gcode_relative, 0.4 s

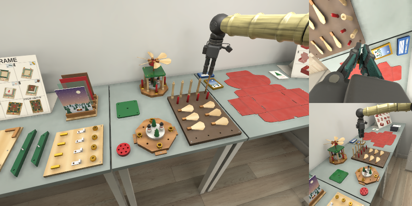R 908 -149 166, 0 0 -100, 97 -25 0, 7. Camera 133 14 574, 74 13 -66, 17 -99 0

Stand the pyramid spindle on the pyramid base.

G91 G1 X-4.6 Y2.8 Z30.2 A0.0 B0.0 C0.0 S4.3
